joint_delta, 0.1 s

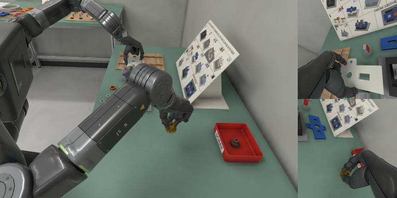R joints 89 61 -63 95 84 -73 5, 558 -305 138, 0 -1 -100, 89 46 0, 7, tips 15 37 124, 23 54 125, 6 63 125, -10 43 56, -22 42 51. L joints 119 41 -107 109 67 -80 90, 538 177 106, -1 0 -100, -94 -33 1, 46, tips 15 -6 124, 15 -87 125, 6 -45 63, -10 -43 56, -22 -42 51. Torso joints 213. Base. Camera 378 -688 557, 22 76 -62, 97 -24 4

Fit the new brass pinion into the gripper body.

R512453482550466493588493t500510497i499497499m500492497r500500500l500500500 L500500500500500500500485t500484500i501516500m500500500r500501500l500500500 B500500500
